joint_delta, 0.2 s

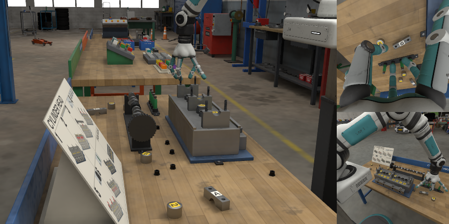R joints 48 55 86 -1 38 -65, 459 -445 152, 0 -1 -100, 95 31 0, 47, tips 0 -31 147, 112 -36 130, 19 26 147, -19 25 146, -112 -37 129. Torso joints 862. Base. Camera 816 1286 466, -16 -95 -26, -99 16 1

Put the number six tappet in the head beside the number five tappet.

R527581400506520468501t500500500i502499498m501500500r500500500l500500500
